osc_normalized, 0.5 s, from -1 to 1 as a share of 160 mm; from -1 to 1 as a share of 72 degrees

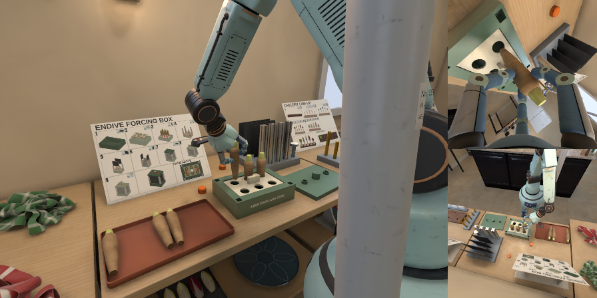R 433 1 177, 29 -60 -74, 34 -66 67, 33, tips 0 -23 145, 22 12 146, -22 12 146. Base. Camera -147 407 449, 80 -50 -34, -54 -84 0

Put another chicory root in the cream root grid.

[0.011, -0.011, -0.319, 0.041, 0.022, -0.001, 0.75, 0.000, 0.000, 0.000, 0.000, 0.000, 0.000, 0.000, 0.000, 0.000, 0.000, 0.000, 0.000]
